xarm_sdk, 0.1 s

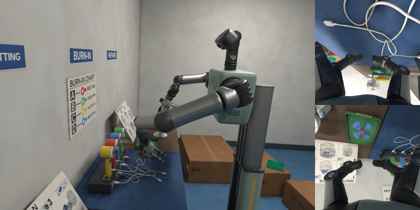R 433 -430 256, 45 12 -89, -26 97 0, 22, tips 0 -21 129, 23 102 129, 0 19 131, -23 102 129. L 472 -79 69, -19 -41 -89, 96 -27 -7, 18, tips 0 19 129, 23 -103 129, 0 -17 131, -23 -102 129. Base. Camera 403 1210 724, 3 -97 -23, -100 -4 5
right.set_servo_cartesian([433.0, -429.8, 256.3, -179.8, 27.5, -164.8])
right.set_gripper_position(150)
right.move_thumb(0.0, -21.1, 128.6)
right.move_index(23.0, 102.4, 129.3)
right.move_middle(0.0, 18.9, 130.7)
right.move_ring(-23.0, 102.4, 129.3)
left.set_servo_cartesian([471.9, -79.2, 69.5, -175.3, 26.5, 76.1])
left.set_gripper_position(123)
left.move_thumb(0.0, 18.8, 128.5)
left.move_index(23.0, -102.9, 129.0)
left.move_middle(0.0, -17.2, 130.6)
left.move_ring(-23.0, -102.4, 129.3)
base.move(0.0, 0.0, 0.0)

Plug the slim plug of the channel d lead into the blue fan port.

right.set_servo_cartesian([432.9, -429.7, 256.4, -179.8, 27.5, -164.7])
right.set_gripper_position(151)
right.move_thumb(0.0, -21.2, 128.5)
right.move_index(23.0, 102.6, 129.0)
right.move_middle(0.0, 18.9, 130.8)
right.move_ring(-23.0, 102.3, 129.3)
left.set_servo_cartesian([451.7, -65.7, 69.1, -174.7, 26.3, 56.5])
left.set_gripper_position(124)
left.move_thumb(0.0, 18.7, 128.6)
left.move_index(23.0, -102.2, 129.4)
left.move_middle(0.0, -17.0, 130.6)
left.move_ring(-23.0, -102.7, 129.1)
base.move(0.2, 0.0, 0.0)
